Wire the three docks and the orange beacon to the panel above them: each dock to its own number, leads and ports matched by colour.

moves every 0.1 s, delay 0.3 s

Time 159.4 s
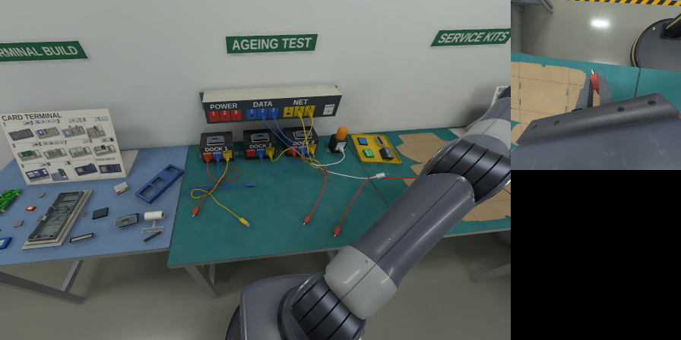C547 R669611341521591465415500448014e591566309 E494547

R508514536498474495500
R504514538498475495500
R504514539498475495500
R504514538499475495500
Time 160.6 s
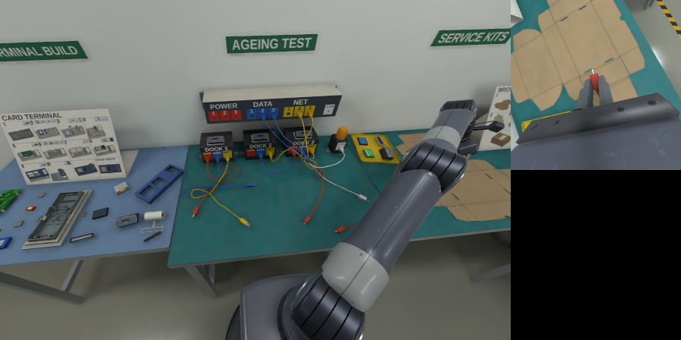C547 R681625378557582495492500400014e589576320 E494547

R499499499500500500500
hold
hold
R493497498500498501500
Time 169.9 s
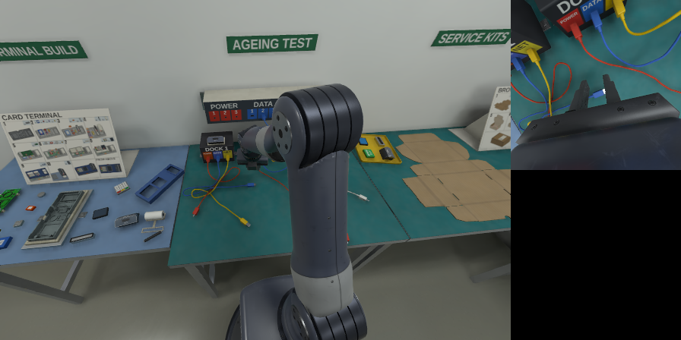C547 R495646385502593537600500492029e517538305 E494547

R497501486499531500500
R496501497499531500500
R495501504500531500500
R494501509500531501500
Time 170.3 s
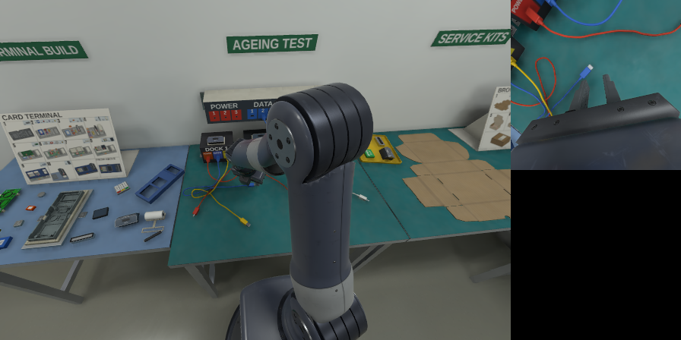C547 R495647370517593532588500453029e515535297 E494547

R493500512500531501500
R493500514500531500500
R493501514500530500500
R494506513500528501500
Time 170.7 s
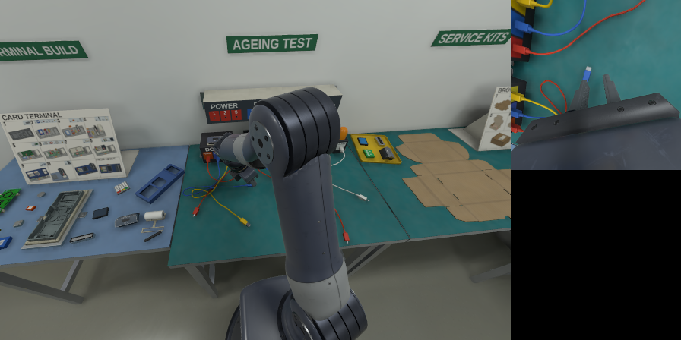C547 R492648372528594520557501418029e510539303 E494547

R495512511500524501500
R497514506500514500500
R499512501500505500500
R501508499
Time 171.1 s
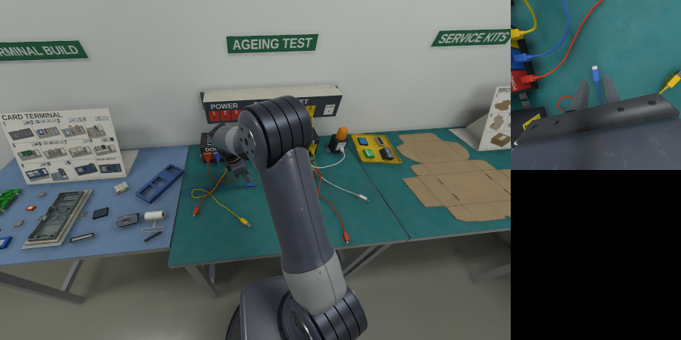C547 R489650378534594506517500401029e505546312 E494547

R501504499
R501501500
hold
hold
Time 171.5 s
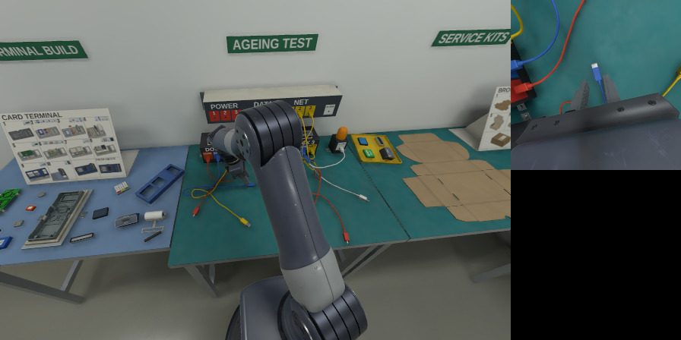C547 R489654379534594503508500400029e503551317 E494547

R501500499
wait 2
R504502498
R506506498
R508512498500501500500
R508516497
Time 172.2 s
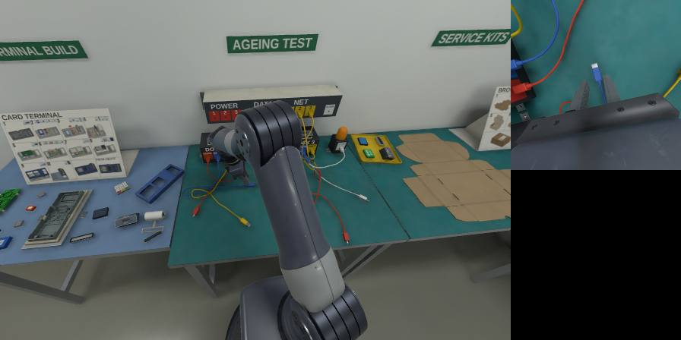C547 R489655379534594503509500400029e503551317 E494547

R505515498
R502510499
R501505499
hold
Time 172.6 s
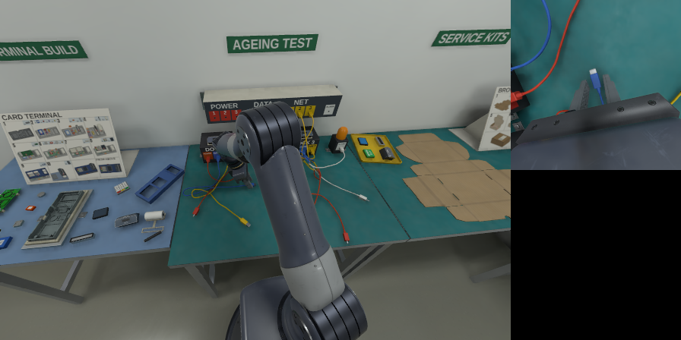C547 R491661378534594503508500400029e503552319 E494547

hold
R501501499500500500471
hold
hold
hold
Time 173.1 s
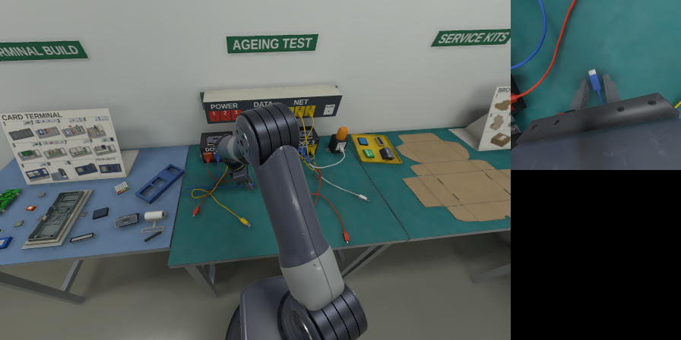C547 R491662378534594503508500400029e502553320 E494547

R501501498
hold
hold
R501495498
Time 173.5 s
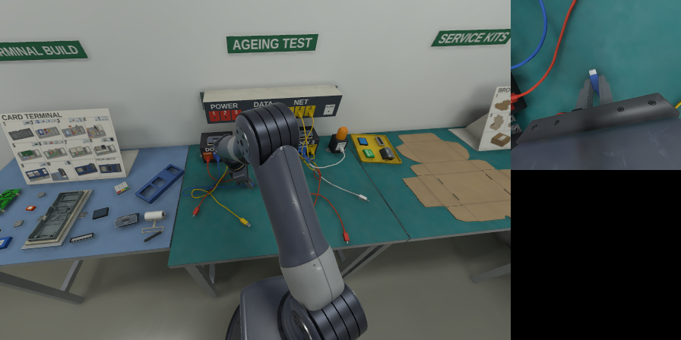C547 R491662378534594503508501400014e502553320 E494547

R501486498
R502470496500496500500
R503459491500491500500
R505456482500482500500
R507458476500474500500
R509460472500470500500
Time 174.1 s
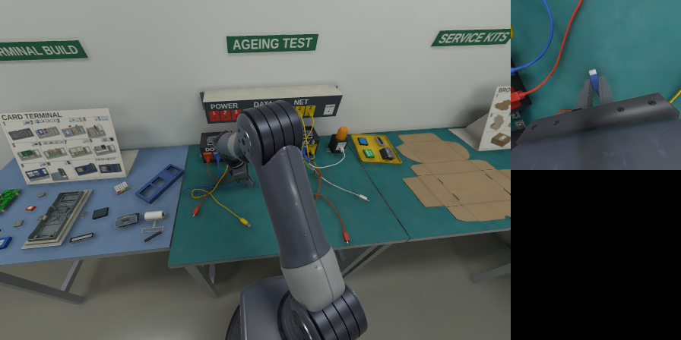C547 R492656377534594504510500401014e504550317 E494547

R509461473499469500500
R508464482499470500500
R506466492500470500500
R505469505500470500500
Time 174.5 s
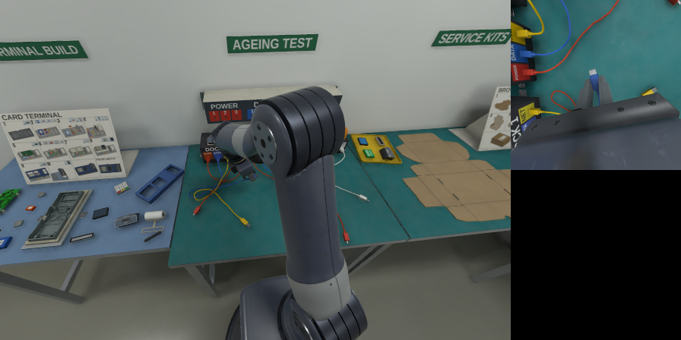C547 R494638368531594516544501410014e512537299 E494547

R503471518500470500500
R502476534500470500500
R501479545500471500500
R499484552500474500500
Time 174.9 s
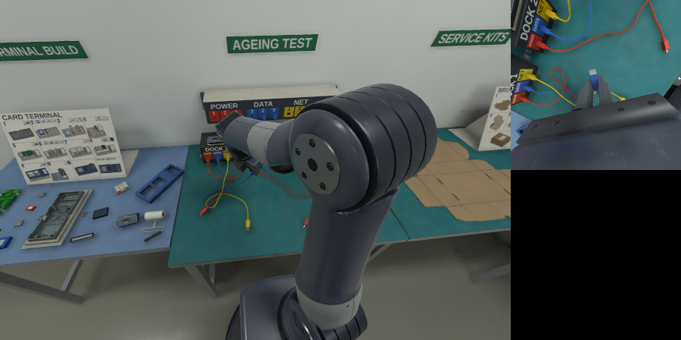C547 R497624365521594528579501438014e521530284 E494547

R498486554500476500500
R498488554501478500500
R499488554501479500500
R498491549501484500500
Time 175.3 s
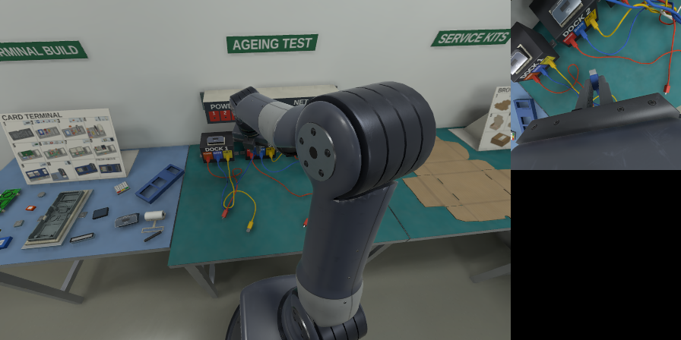C547 R496614382508594533597500476014e522531290 E494547

R498495543500489500500
R498497530500494500500
R500499517
R500499508
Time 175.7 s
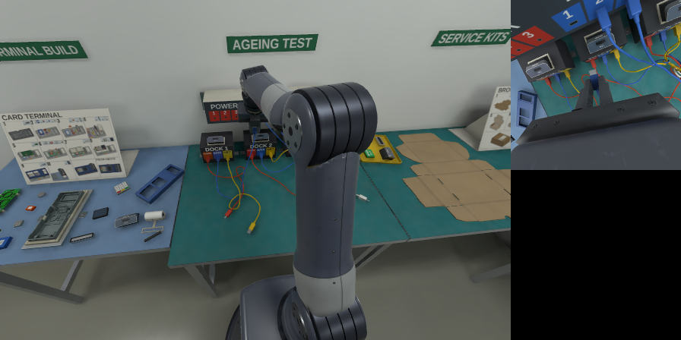C547 R495610405498594535600500505014e520538306 E494547

R500499503
hold
R500499499
hold
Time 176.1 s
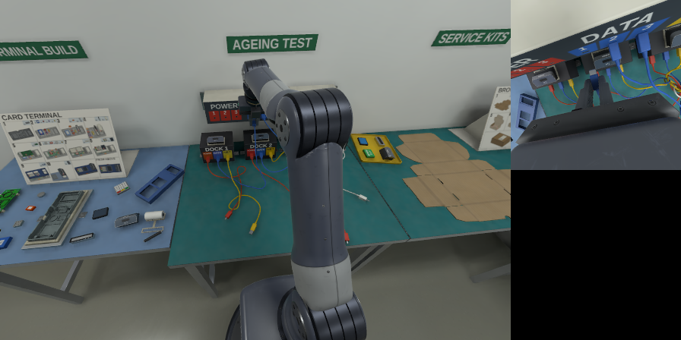C547 R495609415496594534599500511014e519544314 E494547

hold
hold
R500499506501500500500
R499499512
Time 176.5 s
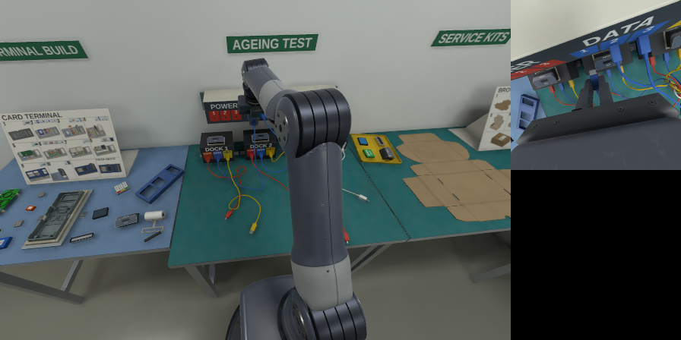C547 R494609415496594534599500510014e519544314 E494547

R499500514501500501500
R499499513
R499499511501500500500
R500499509
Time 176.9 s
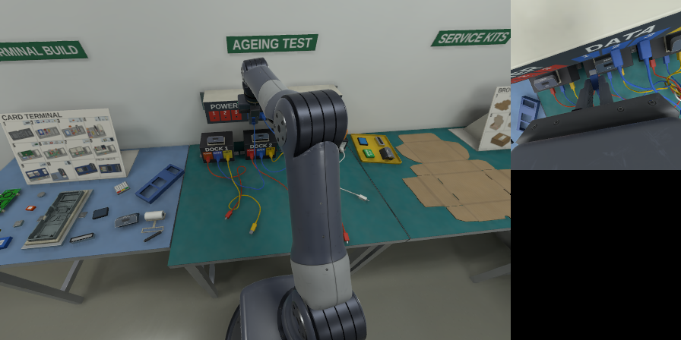C547 R494609418496594535599500510014e518546317 E494547

R500499509
R499499514
R499499517
R499500520
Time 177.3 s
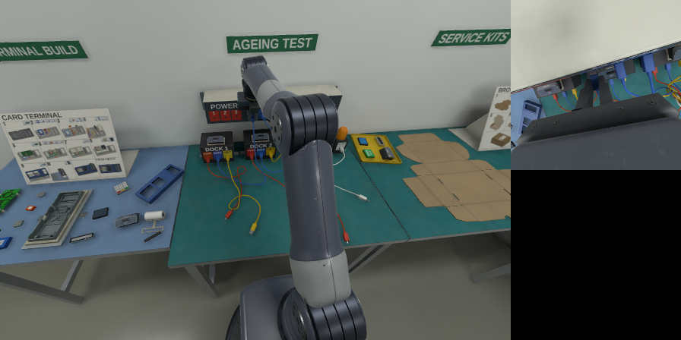C547 R493609423496593536599500511014e518549321 E494547

R499500518
R499500516
R500500510
R500500504
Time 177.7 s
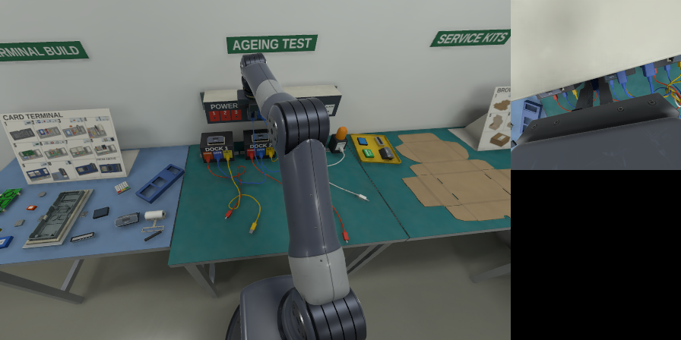C547 R493609426497595532599500511014e517553327 E494547

R500500503
hold
hold
R501499504502500501510
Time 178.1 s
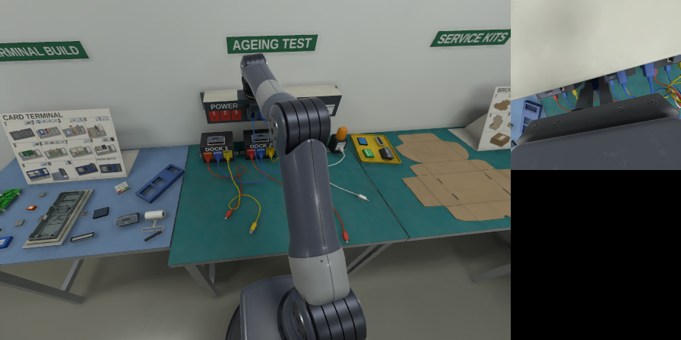C547 R493609425496594534599500511014e517552325 E494547

R501499504502500501505
R501500501501500500510
R501496496
R501491491
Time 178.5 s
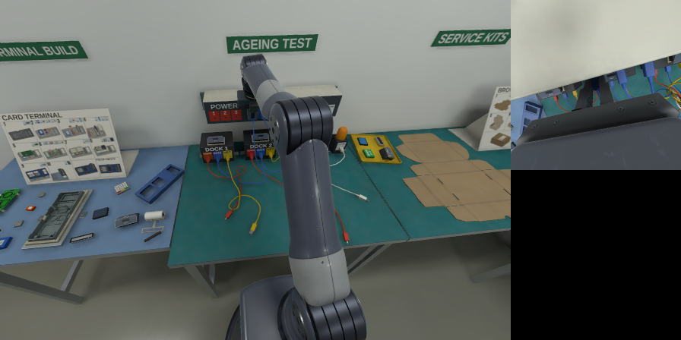C547 R493609425496593535599500511019e517551323 E494547

R502484480
R504479468
R502483460500494500500
R498493455500485500500
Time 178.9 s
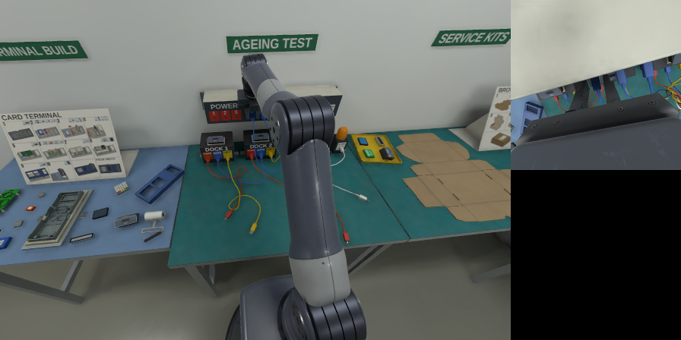C547 R493608424496593536599500511029e517550322 E494547

R494503456499477500500
R492508460499472500500
R491512464499470500500
R490512466500470500500
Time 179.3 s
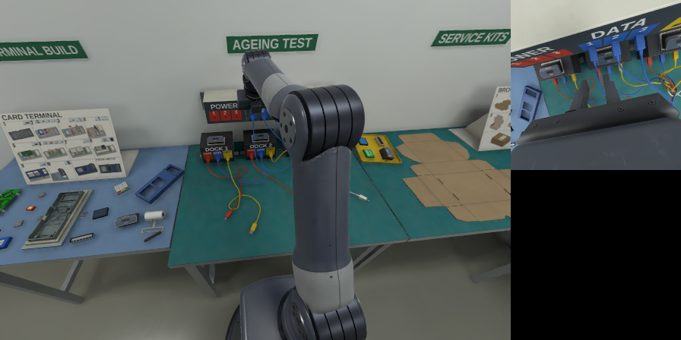C547 R494602408492593536598500521029e521539307 E494547

R490511466500470500500
R490511466499470500500
R491511466499470500500
R491511466499470500500
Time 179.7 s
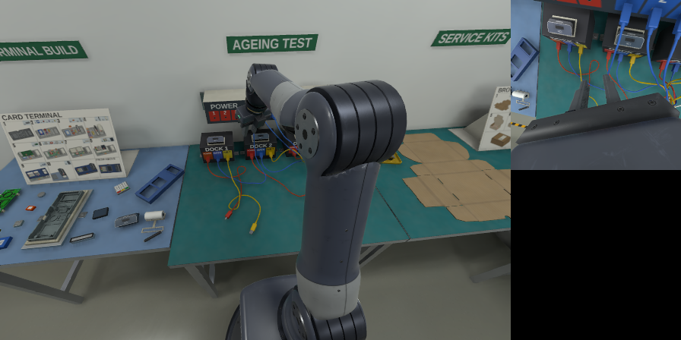C547 R489607393479593529580500559029e524534296 E494547

R490512466500470500500
R490512466500469500500
R491512466500469500500
R491512466499470500500
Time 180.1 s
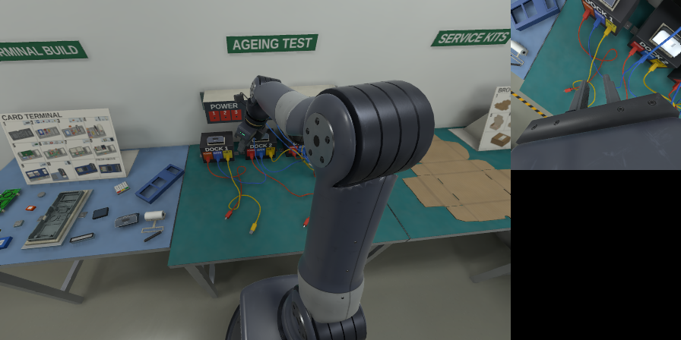C547 R485612378469594517547500588029e525532291 E494547

R491512467499470500500
R491514468500470500500
R491516469500470500500
R491517470500470500500
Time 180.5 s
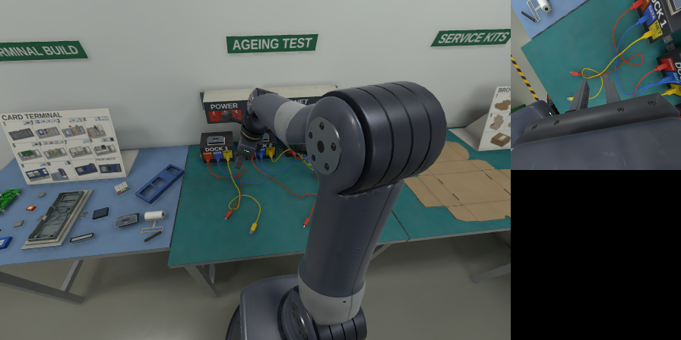C547 R481617363465594501503500600029e525531289 E494547

R492520472500470500500
R492523475500470500500
R493531483500471500500
R494541494500474500500
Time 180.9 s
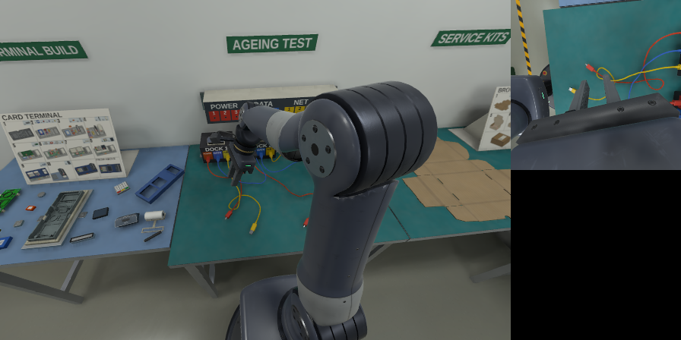C547 R477624350468594486459499591029e523531289 E494547

R496546502500480500500
R498544505500486500500
R500536504500492500500
R500522502
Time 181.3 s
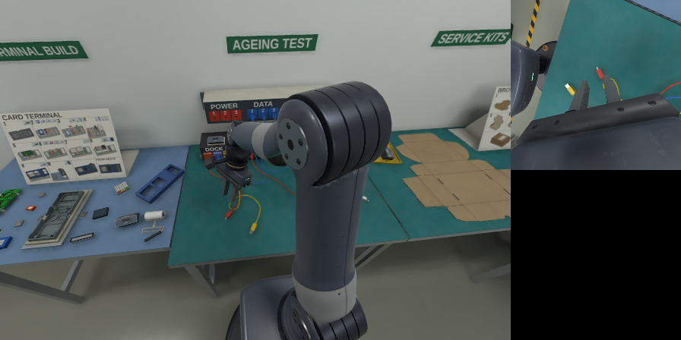C547 R473638343477594475425500566029e517535297 E494547

R501510500
R501505499
R501502500
R501501500500499500500
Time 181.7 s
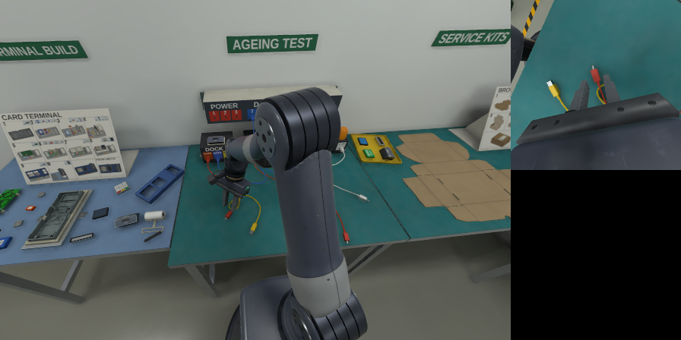C547 R473653345481594471417500555029e511541307 E494547

hold
R500499499
hold
hold
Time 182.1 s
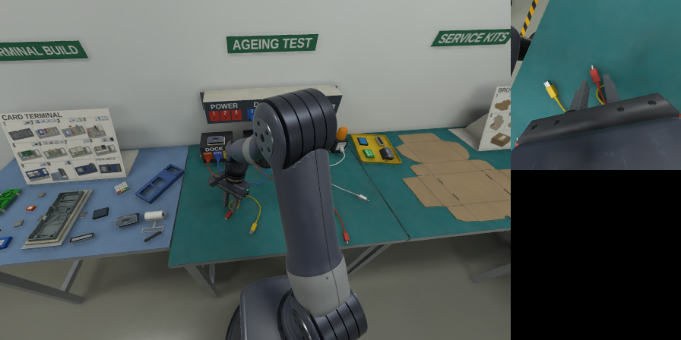C547 R473655345481594472416500555029e511542308 E494547

R501500499
R500503497
R499506495500499500500
R498511495500498500500
R498515496
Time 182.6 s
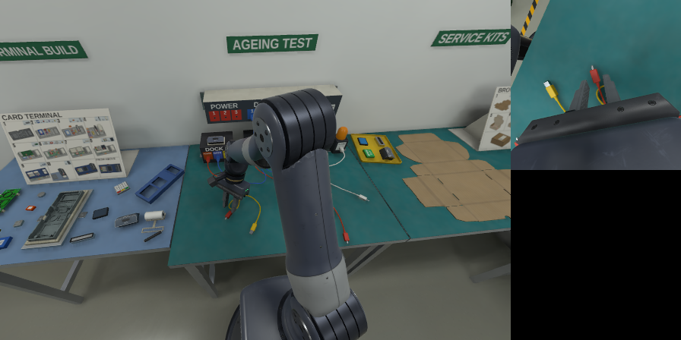C547 R472655345481594471416500554029e511542308 E494547

R499515497500499501500
R500511498
R501505499
hold
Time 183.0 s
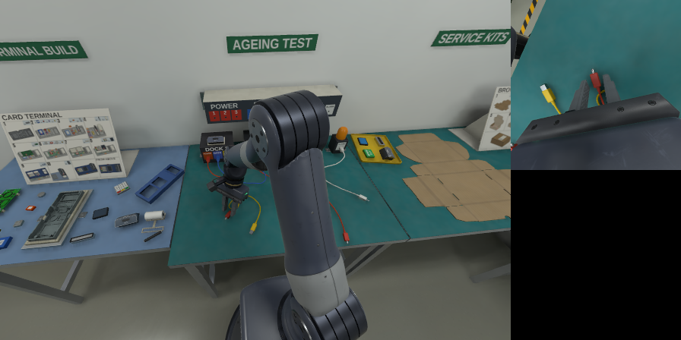C547 R472660343482594471415500553029e509543310 E494547

R501501499500500500471
hold
hold
R500501500
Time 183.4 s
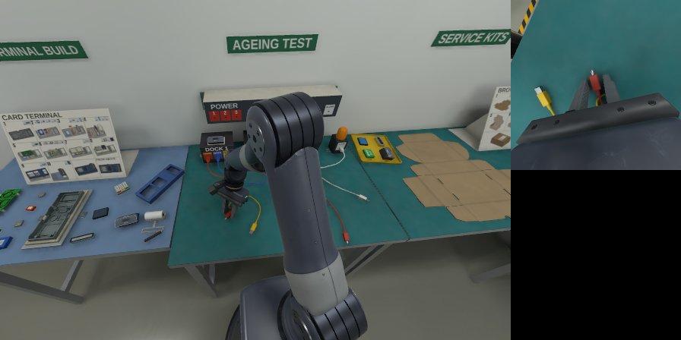C547 R471663343481594471415499552029e508544311 E494547

hold
hold
hold
hold
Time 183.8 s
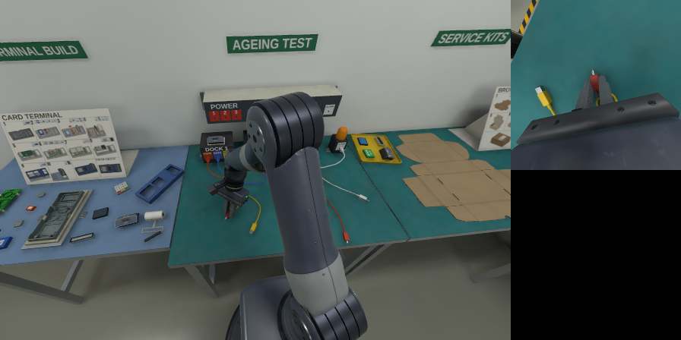C547 R471662343481594471415500552014e508544311 E494547

R500494500
R500486500500501500500
R500473499500506500500
R499464499500512500500
R498468498500520500500
R496478497500527500500
R496483497500530500500
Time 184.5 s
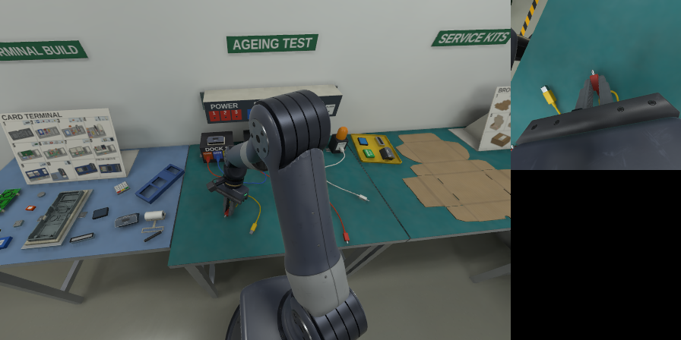C547 R471657343480594472417500556014e510541307 E494547

R496483498500530500500
R495482502500530500500
R495480505500530500500
R495477510500530500500
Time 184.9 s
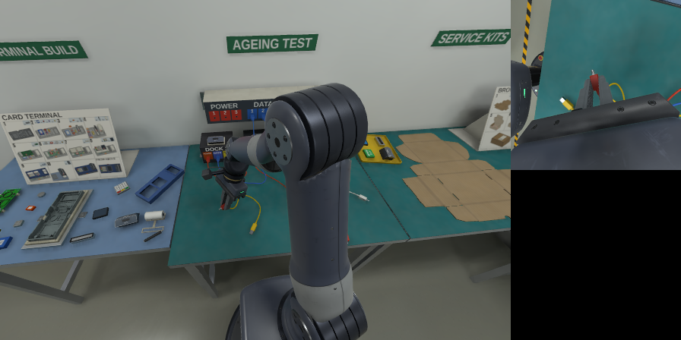C547 R470646342472594481442499582014e515535297 E494547

R494473515500530500500
R494469522500530500500
R494466528500530500500
R493463534500530500500
